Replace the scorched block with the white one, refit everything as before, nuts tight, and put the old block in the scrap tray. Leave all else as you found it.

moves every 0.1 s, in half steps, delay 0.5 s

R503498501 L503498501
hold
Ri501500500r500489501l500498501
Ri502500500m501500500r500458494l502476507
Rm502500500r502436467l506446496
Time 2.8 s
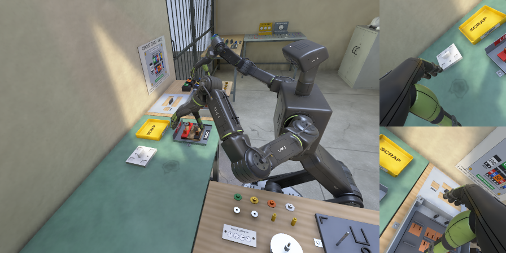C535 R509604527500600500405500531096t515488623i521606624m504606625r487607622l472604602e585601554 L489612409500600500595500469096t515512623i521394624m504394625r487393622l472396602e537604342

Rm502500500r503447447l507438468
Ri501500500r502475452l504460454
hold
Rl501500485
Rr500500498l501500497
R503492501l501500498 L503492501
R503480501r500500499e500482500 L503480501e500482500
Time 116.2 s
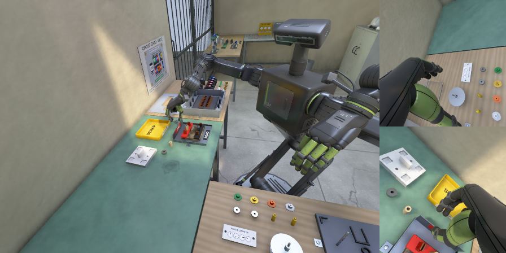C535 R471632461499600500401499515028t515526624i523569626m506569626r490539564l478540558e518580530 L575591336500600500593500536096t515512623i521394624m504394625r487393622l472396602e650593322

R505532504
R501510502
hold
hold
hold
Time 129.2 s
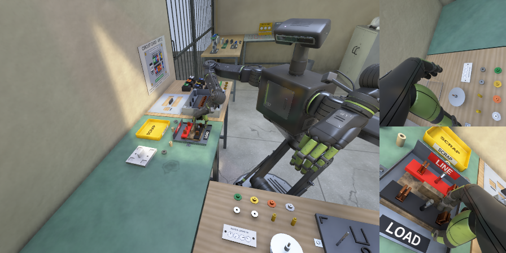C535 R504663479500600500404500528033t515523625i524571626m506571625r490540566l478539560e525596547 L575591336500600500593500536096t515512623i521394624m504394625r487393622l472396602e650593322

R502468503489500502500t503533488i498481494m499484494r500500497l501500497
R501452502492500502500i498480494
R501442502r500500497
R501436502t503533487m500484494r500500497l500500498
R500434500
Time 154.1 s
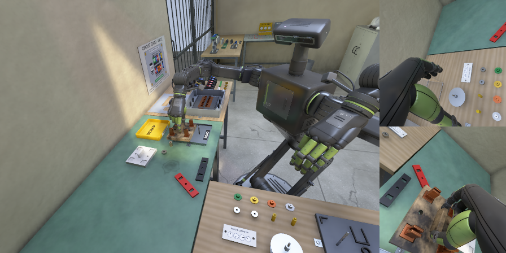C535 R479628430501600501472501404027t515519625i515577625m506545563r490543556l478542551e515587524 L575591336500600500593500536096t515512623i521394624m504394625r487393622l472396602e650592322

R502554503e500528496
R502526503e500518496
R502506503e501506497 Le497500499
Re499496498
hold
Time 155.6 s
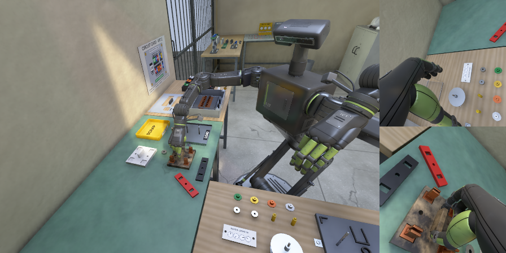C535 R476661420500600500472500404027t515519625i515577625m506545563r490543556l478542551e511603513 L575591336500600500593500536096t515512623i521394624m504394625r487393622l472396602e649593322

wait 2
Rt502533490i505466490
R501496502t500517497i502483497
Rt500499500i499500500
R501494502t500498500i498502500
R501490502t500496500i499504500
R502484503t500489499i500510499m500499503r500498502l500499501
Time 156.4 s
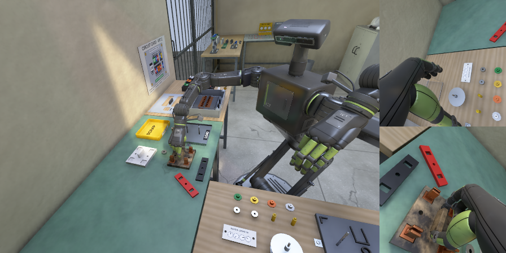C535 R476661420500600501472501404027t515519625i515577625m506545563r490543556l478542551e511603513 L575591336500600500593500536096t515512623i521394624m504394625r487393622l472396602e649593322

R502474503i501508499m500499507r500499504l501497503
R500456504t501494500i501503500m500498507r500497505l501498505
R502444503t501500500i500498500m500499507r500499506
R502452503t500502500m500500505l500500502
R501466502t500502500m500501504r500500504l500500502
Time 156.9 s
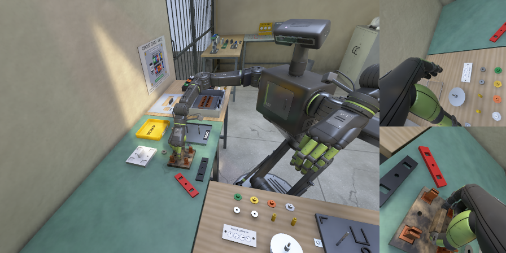C535 R476660420500600500472500404032t515515625i514580626m506545563r490543556l478542551e511602513 L575591336500600500593500536096t515512623i521394624m504394625r487393622l472396602e649593322

R501480502r500500502
Rr500500502
Rr500500502l501500502
hold
hold
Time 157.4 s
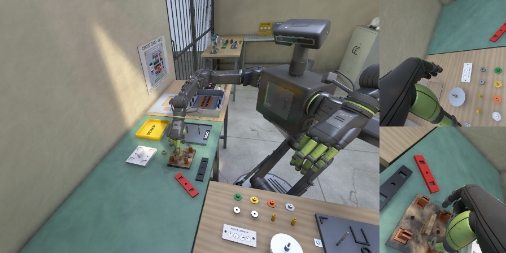C535 R476649420500600500472500404041t515508624i515585625m506543572r490540563l479539556e511598513 L575591336500600500593500536096t515512623i521394624m504394625r487393622l472396602e649593322

Rl500500501 B508500504
B521501509
B534503515
B542503519
B545503520
B541503518
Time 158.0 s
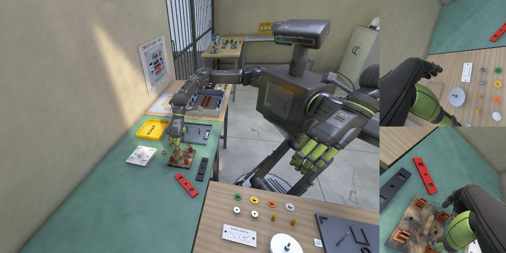C535 R476647420500600500472500404040t515509624i514584625m506544574r490540566l479539559e511597513 L575591336500600500593500536096t515512623i521394624m504394625r487393622l472396602e649593322

B532503514
B519501509
hold
hold
hold
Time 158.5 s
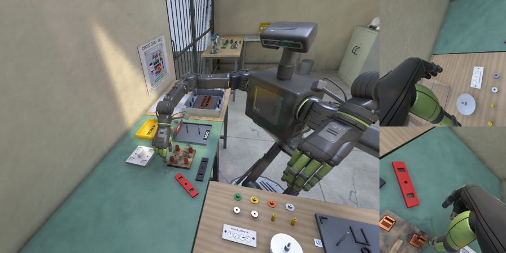C535 R460648401500600500478500402040t515509624i514584625m506544574r490540566l479539560e492597499 L563592323500600500591500542096t515512623i521394624m504394625r487393622l472396602e640593316

hold
hold
hold
hold
hold
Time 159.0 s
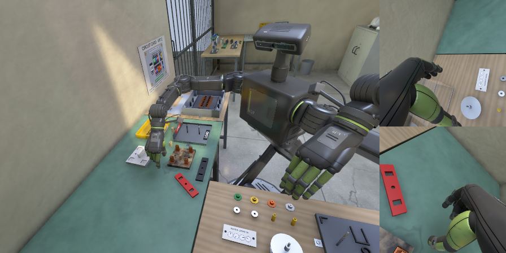C535 R456647396499600500480500402040t515509624i514584625m506544574r490540566l479539560e482597492 L562591321499600500590501544096t515512623i521394624m504394625r487393622l472396602e636593313

hold
hold
R488488512500502500500
R475480525500504500500
R457482545500506500500
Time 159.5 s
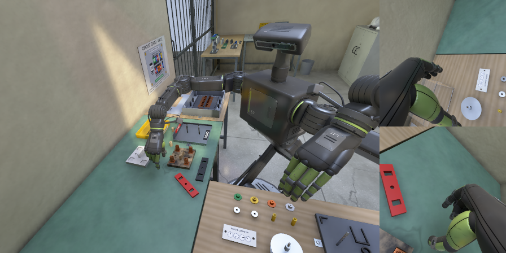C535 R455647395500600500480500402040t515509624i514584625m506544574r490540566l479539560e482597491 L560592320500600500590500544096t515512623i521394624m504394625r487393622l472396602e636593313

R442492562500506500500
R434502569500506500500
R433510570500506500500
R433514567500506500500e502508518
R435520566500506500500
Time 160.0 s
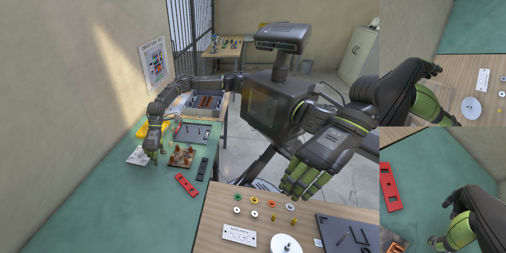C535 R452645399500600500479500402040t515509624i514584625m506544574r490540566l479539560e482596493 L561592320500600500590500544096t515512623i521394624m504394625r487393622l472396602e636593313

R437524565
R442532562500504500500
R457536545500506500500
R476532526501506502500
R490516511
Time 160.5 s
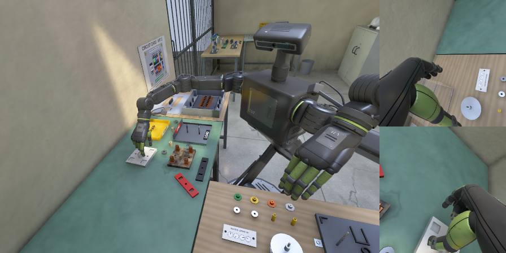C535 R433647417500600500473500404040t515509624i514584625m506544574r490540566l479539560e483599500 L561591320500600500590500544096t515512623i521394624m504394625r487393622l472396602e636593313

R499504506
hold
hold
R501508497
R499518494500502500500
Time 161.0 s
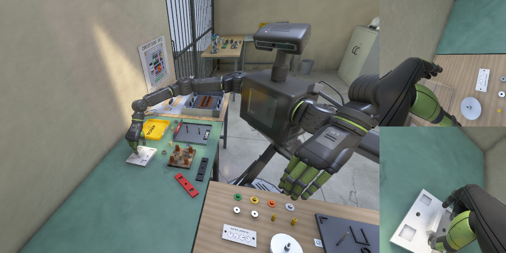C535 R421656428500600500469500405040t515509624i514584625m506544574r490540566l479539560e484604501 L561591320500600500590500544096t515512623i521394624m504394625r487393622l472396602e636593313

R499522494
R501520497
R501512502
hold
hold
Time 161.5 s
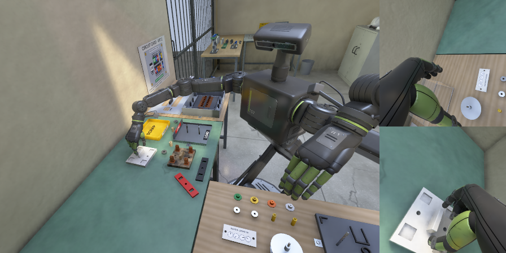C535 R421657428500600500469500405040t515509624i514584625m506544574r490540566l479539560e484605500 L561591320500600500590500544096t515512623i521394624m504394625r487393622l472396602e636593313

hold
Rt500504500i501494500
hold
Rt500504500
Rt500504500i500495500
Ri499500500
Rt500504500i500501500
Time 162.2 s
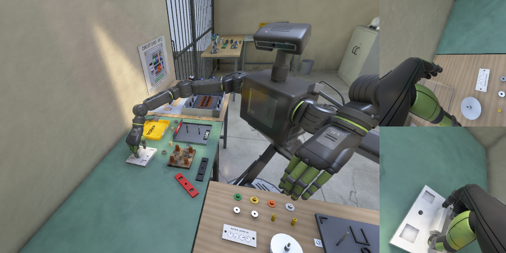C535 R421661427500600500468500405040t515509624i514584625m506544574r490540566l479539560e483607499 L561591320500600500590500544096t515512623i521394624m504394625r487393622l472396602e636593313

Rt500504500
Rt500504500
Rt500499500
Rt500507499i500491500m500500499r500500499l500500499
Rt501516497i501483498m500500497r500500497l501500497
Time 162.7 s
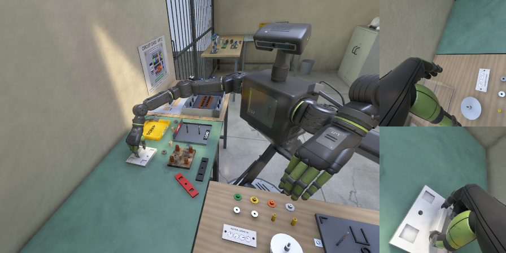C535 R421661427500600500468500405032t515514624i515579625m506544574r490540566l479539560e483607499 L561591320500600500590500544096t515512623i521394624m504394625r487393622l472396602e636593313

Rt501523495i502476496
R501496502t502523495m500500497r500500497
R501478502t502524495i503477495m500500497r500500497l501500497
R501458502m500500497r500500497e499476503
R501440502m500500497r500500497e497466502
R503430501m500500497r500500497l500500498
R503428501
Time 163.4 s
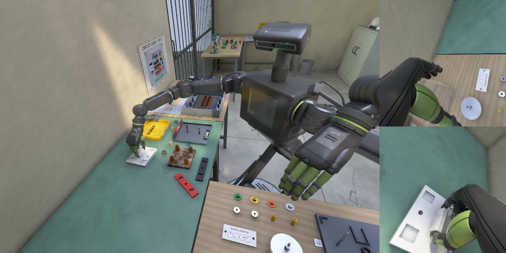C535 R421661427500600500468500405028t515518624i515577625m506544571r490540564l479539557e483607499 L561591320500600500590500544096t515512623i521394624m504394625r487393622l472396602e636593313

R503430501m500500497r500501497l500501498
R503436501
R500436500
R501436502m500501498r499501499l500501499
R507438503
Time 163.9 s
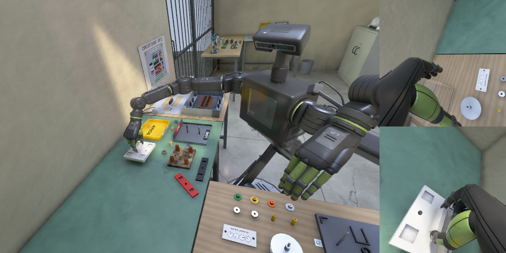C535 R420649427500600500468500405027t515518624i516577626m506544567r490540560l479539554e483602500 L561591320500600500590500544096t515512623i521394624m504394625r487393622l472396602e636594313

R531446512500498500500e507476526
R555460525500496500500r500501499l500501499e514482557
R573476535497494499500e521494576
R584496540499494498500e525504579
R585500539500494500500e532500579
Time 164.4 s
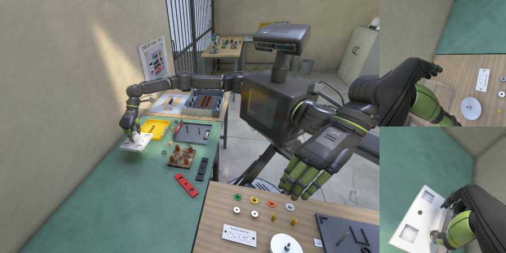C535 R421633427500600500468500405028t515518624i516577626m506544564r490541557l479541552e483595499 L560591320500600500590500544096t515512623i521394624m504394625r487393622l472396602e636594313

R586506536500494500500
R586514536499494498500
R583516536499494498500
R580526535500494500500
R574532532500494500500
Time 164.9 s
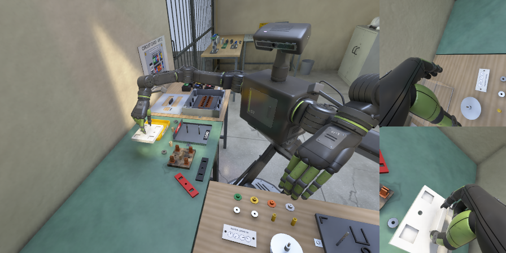C535 R438627435500600500472500404028t515518624i516577626m506545563r490542556l478542551e488592515 L561591320500600500590500544096t515512623i521394624m504394625r487393622l472396602e636593313

R554532523501494497500
R532530513502494499500
R513516506500496500500
hold
hold
